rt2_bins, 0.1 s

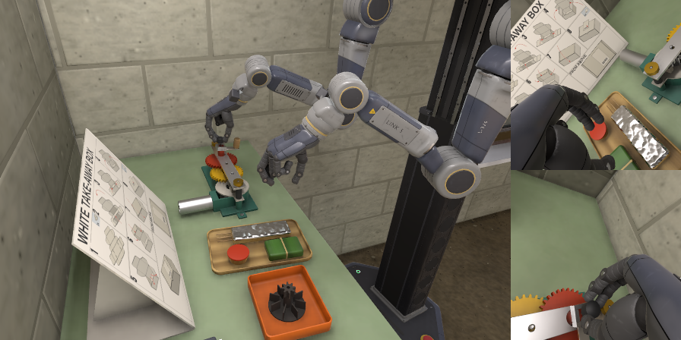R 475 -333 146, 0 0 -100, 69 -72 0, 15, tips 16 32 124, 24 61 125, 6 63 125, -10 43 56, -22 42 51. L 458 5 183, 0 0 -100, -89 46 0, 40, tips 16 -19 124, 24 -74 125, 6 -74 125, -10 -40 66, -21 -39 60. Base. Camera 821 571 601, -39 -76 -51, -89 45 1

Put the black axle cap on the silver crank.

0 128 127 127 130 129 128 255 128 128 128 128 128 128 128 128 128 128 128 128 128 128 128 128 128 128 128 128 128 151 128 128 128 128 128 128 128 128 128 128 128 128 128 128 128 128 128 128
